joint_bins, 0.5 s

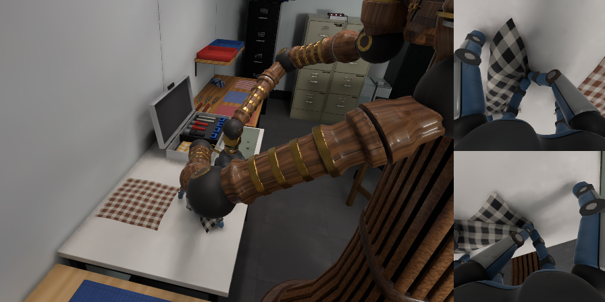R joints 58 73 -129 109 57 -61 -133, 510 -272 853, 0 0 -100, -94 -34 0, 0, tips 0 -3 181, 115 0 177, -2 15 183, -115 0 177. L joints 11 58 -103 78 59 -73 -43, 594 -96 839, 0 0 -100, 48 88 0, 0, tips 0 10 178, 116 0 177, 0 -9 178, -116 0 177. Torso joints 534. Base. Camera 363 699 1640, 14 -84 -53, -98 -20 6

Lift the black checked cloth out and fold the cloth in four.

129 133 131 135 131 125 130 0 128 128 128 128 128 128 128 128 128 128 128 128 132 132 130 139 129 121 132 0 128 128 128 128 128 128 128 128 128 128 128 128 128 128 128 128
